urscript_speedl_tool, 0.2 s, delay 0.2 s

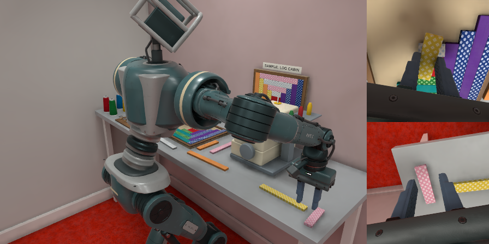R 350 530 684, 0 100 1, -69 0 72, 34. L 65 535 1416, 1 100 0, 46 -1 -89, 23. Base. Camera 610, -1 36 93, 100 3 0

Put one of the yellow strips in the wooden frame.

speedl(in_tool([0.000, -0.005, 0.001, 0.00, 0.00, 0.00]), a=5) # right
rq_move(175) # right
speedl(in_tool([-0.007, -0.014, 0.000, 0.00, 0.00, -0.11]), a=5) # left
rq_move(254) # left
set_base([0.000, 0.000, 0.00])
